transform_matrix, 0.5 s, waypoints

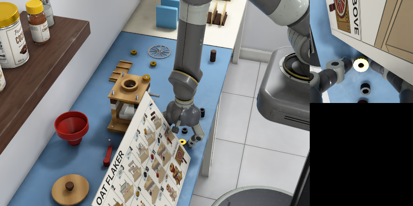R 382 139 24, 0 0 -100, 100 0 0, 30, tips 0 -28 176, 30 125 157, 0 26 178, -30 124 157. Base. Camera 89 1090 1098, 28 -68 -67, -93 -38 -1
matrix: 0.004 1.000 0.000 0.382 1.000 -0.004 0.005 0.139 0.005 0.000 -1.000 0.024; gripper: 0.030; thumb: 0.000 -0.028 0.176; index: 0.030 0.125 0.157; middle: 0.000 0.026 0.178; ring: -0.030 0.124 0.157
base: 0.000 0.000 0.000

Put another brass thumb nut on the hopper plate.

matrix: 0.004 1.000 0.001 0.383 1.000 -0.004 0.005 0.139 0.005 0.001 -1.000 0.023; gripper: 0.008; thumb: 0.000 -0.021 0.175; index: 0.030 0.124 0.158; middle: 0.000 0.015 0.176; ring: -0.030 0.123 0.158
